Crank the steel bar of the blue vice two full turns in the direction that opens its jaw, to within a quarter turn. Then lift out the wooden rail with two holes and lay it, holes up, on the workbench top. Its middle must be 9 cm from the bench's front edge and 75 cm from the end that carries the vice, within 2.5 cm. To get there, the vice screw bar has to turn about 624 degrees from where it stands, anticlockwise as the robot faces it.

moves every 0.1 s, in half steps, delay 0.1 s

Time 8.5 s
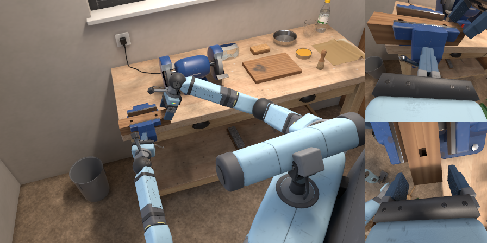C544 R453755524459591489475500597082e565743507 L428758493497509600600499503000e459762351

R486530497 L493512476
R489528496 L510502461
R489526496 L516500440
R487526495 L516500430
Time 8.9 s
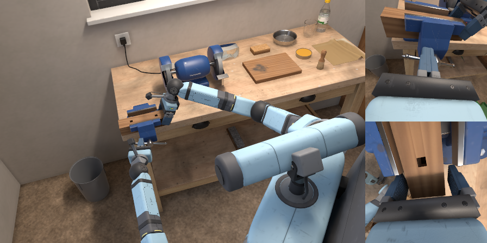C544 R450761523459591489475500597082e563745506 L429759484496509600600500504000e456767342

R486526497 L517502436
R492520498 L513500458
R498510500 L508500481
L501500496
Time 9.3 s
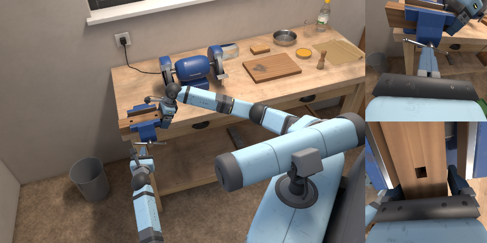C544 R448765522459591490475500597082e562746505 L431760474496509600600500504000e457773333

hold
hold
R500500500500500500460
R500500500500500500460
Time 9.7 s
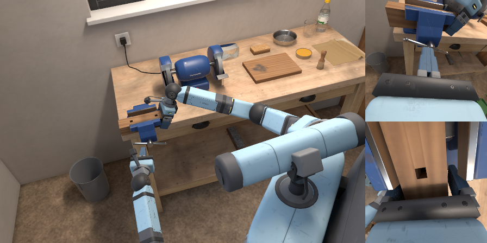C544 R448765522459591490475500597079e562746505 L431760474496509600600500504000e457773333

R500500500500500500460
R500500500500500500460
R500500500500500500490
R500500500500500500490
R502494500500500500490
R506486501e502500500
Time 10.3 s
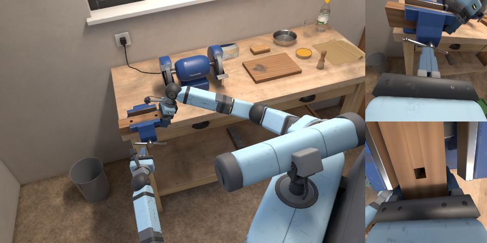C544 R448765522459591490476500597060e562746505 L431760474496509600600500504000e457773333

R514472503e507498504
R520456504
R529444506
R541440510
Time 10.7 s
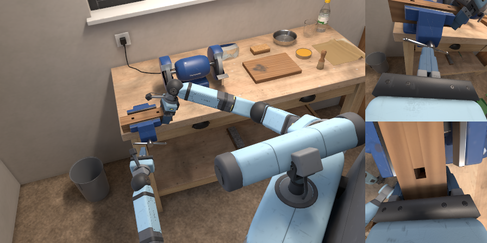C544 R453757524460591490476500597060e564744507 L431760474496509600600500504000e457773333

R550438514
R560434518
R569442531501500504500
R578460547507500506500
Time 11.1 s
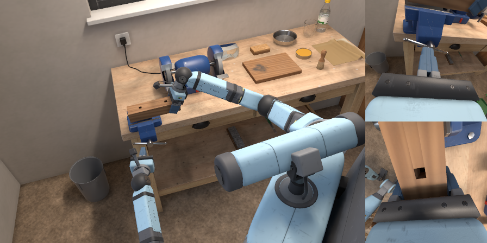C544 R466745528460591491475499597060e575739512 L431760474496509600600500504000e457773333

R583480562511500504500e579490514
R584496570511500504500
R583504572513500505500
R585506573515502507500
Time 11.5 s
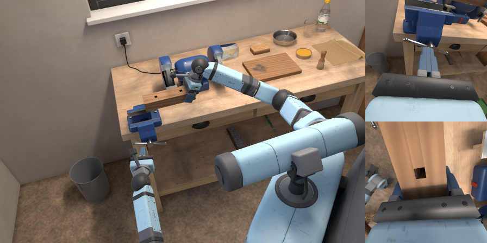C544 R484743543458591499475489596060e593736514 L431760474496509600600500504000e457773333

R586506571515502507500
R588508567513500507500
R589510563511500504500
R592514558505502503500
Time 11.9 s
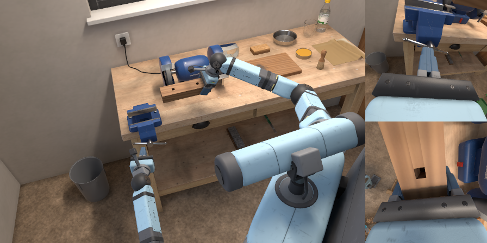C544 R503746558455589509476478595060e613731514 L431760474496509600600500504000e457773333

R596516550500502502500
R597518544494500501500
R600520541492500500500e568460487
R601524537492502500500e566448487
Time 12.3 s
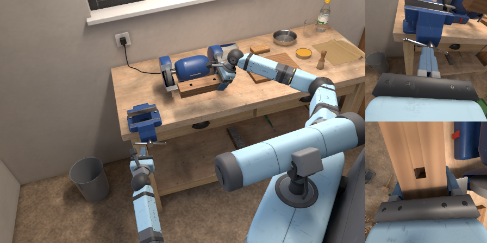C544 R528752570455589505476482595060e630722512 L431760474496509600600500504000e457773333

R601526535492502498500e562432488
R601524533492500498500e555408489
R598524530492500500500e538378494 Le498500500
R598524532492500498500e517372497 Le498500498
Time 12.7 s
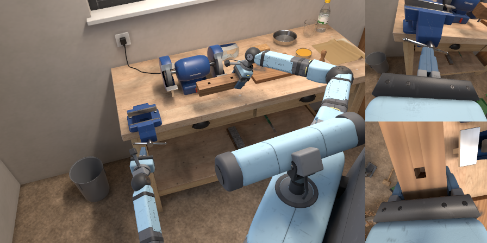C544 R546757576456590501476487596060e642704509 L431760474496509600600500504000e457773332

R610528539490500498500e505376497
R623522546492504500500
R611524537492502498500
R598524532492500498500
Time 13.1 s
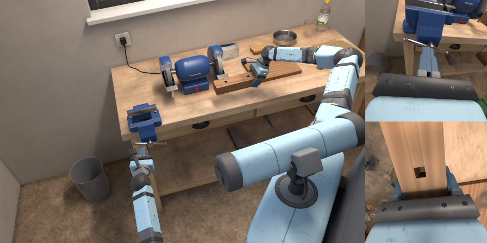C544 R570763584458590496476493597060e643686509 L431760474496509600600500504000e457773332

R586524528492502500500
R575520523492502500500
R561514519494500499500
R548512514496500499500
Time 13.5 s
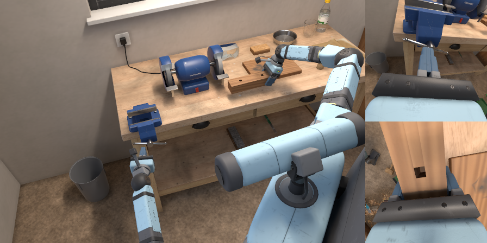C544 R589768590459591491476499597060e643688509 L431760474496509600600500504000e457773332

R531508508496500501500
hold
R500496500
hold
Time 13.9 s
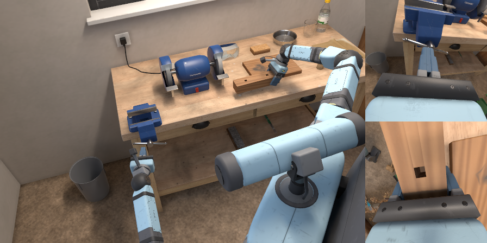C544 R592769591459591490476500597060e643689509 L431760474496509600600500504000e457773332

hold
hold
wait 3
R498516500500500502504
R498534500500500498500
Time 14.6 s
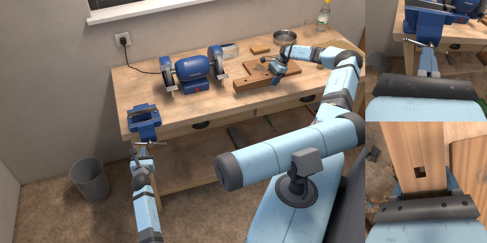C544 R591771591460591490476500597060e643691509 L431760474496509600600500504000e457773332

R500538500501500494500
R502528500504500493500
R504516499506498483500
R506514499506500469500
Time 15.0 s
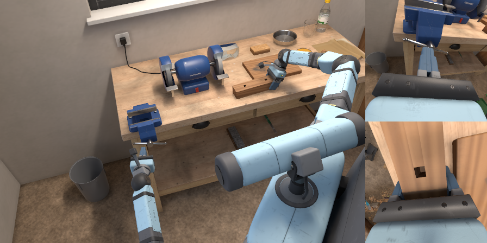C544 R592778591467594492476500597060e642696509 L431760474496509600600500504000e457773332

R506514499509498465500
R506512501509498465500
R504504501505500476500
hold
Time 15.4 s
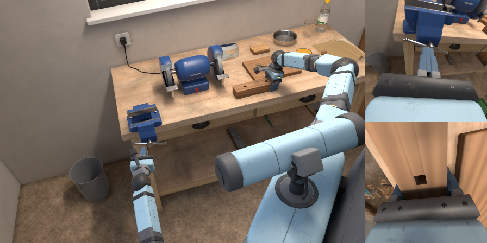C544 R593780591487599497476500597060e642700509 L431760474496509600600500504000e457773333

hold
R500502498501500494510
R500502498501500494509
hold
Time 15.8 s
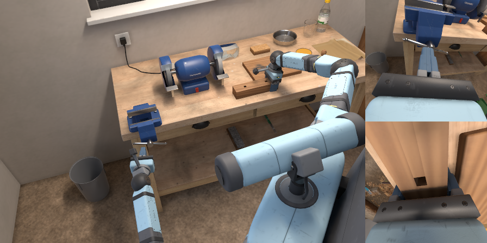C544 R593780591489599497476500597070e642700510 L431760474496509600600500504000e457773332

hold
R500496500
R500472500
R500444500
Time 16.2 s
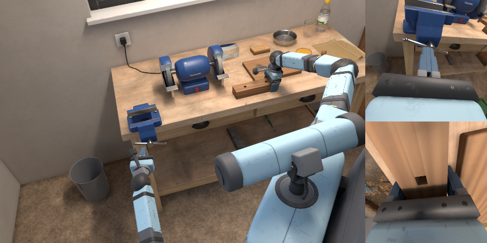C544 R593776591490599497476500597069e642698509 L431760474496509600600500504000e457773332

R501424496502500500500
R502416490505500503500
R504418480514498509500
R504424468523498515500
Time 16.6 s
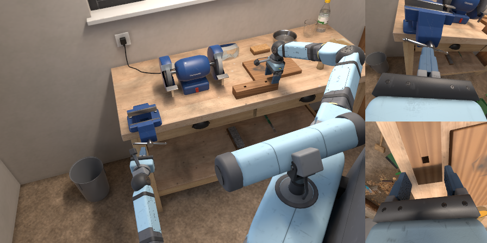C544 R593761589487599503475494597069e644676506 L431760474496509600600500504000e457773332

R509432465525500515500
R510444469522500515500
R506470483513500509500
hold
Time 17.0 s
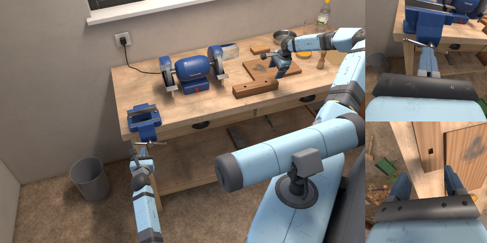C544 R595748583477596519477476594069e649658497 L431759474496509600600500504000e457773332

hold
hold
hold
hold
